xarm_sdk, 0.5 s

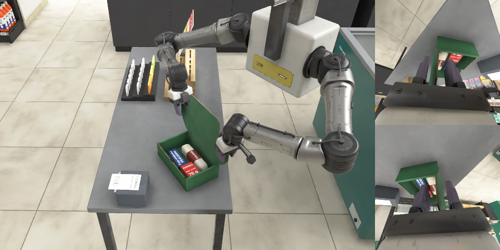R 408 -193 168, 2 26 -97, -99 14 1, 37. L 453 117 169, -5 -26 -96, 99 -14 -1, 36. Base. Camera 1161 752 1108, -48 -59 -65, -77 63 0
right.set_servo_cartesian([408.4, -193.4, 167.8, 179.3, 15.1, -98.2])
right.set_gripper_position(333)
left.set_servo_cartesian([452.8, 116.8, 168.5, -179.3, 15.2, 82.4])
left.set_gripper_position(326)
base.move(0.0, 0.0, 0.0)

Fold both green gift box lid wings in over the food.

right.set_servo_cartesian([408.7, -193.4, 167.5, 179.4, 15.1, -98.2])
right.set_gripper_position(0)
left.set_servo_cartesian([452.9, 116.7, 168.0, -179.4, 15.3, 82.4])
left.set_gripper_position(0)
base.move(-0.1, -0.1, 0.0)
